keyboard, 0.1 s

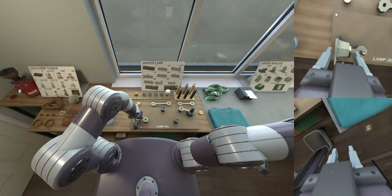R 548 669 71, 0 100 0, 96 0 -27, 36. L -82 712 326, -1 97 25, 100 3 -8, 68. Base. Head 0 54. Camera 819, 0 81 58, 100 0 0

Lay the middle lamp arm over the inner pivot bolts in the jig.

R> a15 w16 q4 L> a11 r12 w2 k2
